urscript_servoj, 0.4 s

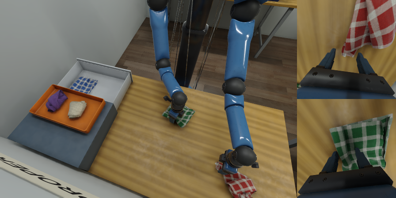R joints -32 22 86 0 -108 -41, 486 43 28, -1 0 -100, -96 29 1, 54. L joints 13 46 46 0 -92 -107, 672 351 39, 0 0 -100, 100 -7 0, 66. Torso joints 649. Base. Camera 909 60 885, -49 -22 -84, -35 94 -4
servoj([-0.5656, 0.3799, 1.5011, 0.0038, -1.8873, -0.7074]) # right
rq_move(109) # right
servoj([0.2247, 0.8064, 0.8000, -0.0014, -1.6024, -1.8623]) # left
rq_move(75) # left
set_torso([0.649])
set_base([0.000, 0.000, 0.0000])

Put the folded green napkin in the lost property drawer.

servoj([-0.5661, 0.3820, 1.5208, 0.0036, -1.9092, -0.7073]) # right
set_base([0.000, 0.000, 0.0006])
